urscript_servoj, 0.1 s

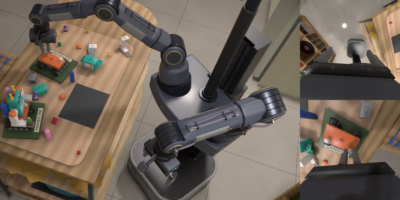R joints 35 47 -18 52 -1 68 -103, 465 -622 952, 0 0 -100, 84 -54 0, 15. L joints -13 20 0 79 -20 86 16, 475 198 1190, 0 0 -100, 0 -100 0, 110. Torso joints 577. Base. Camera 860 433 2237, -42 -36 -83, -79 60 13
servoj([0.6174, 0.8187, -0.3073, 0.9110, -0.0200, 1.1794, -1.8026]) # right
rq_move(221) # right
servoj([-0.2347, 0.3505, 0.0058, 1.3786, -0.3424, 1.5031, 0.2791]) # left
rq_move(0) # left
set_torso([0.577])
set_base([0.000, 0.000, 0.0000])

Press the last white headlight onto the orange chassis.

servoj([0.6186, 0.8195, -0.3069, 0.9079, -0.0203, 1.1812, -1.8038]) # right
rq_move(254) # right
servoj([-0.2347, 0.3512, 0.0057, 1.3778, -0.3424, 1.5034, 0.2790]) # left
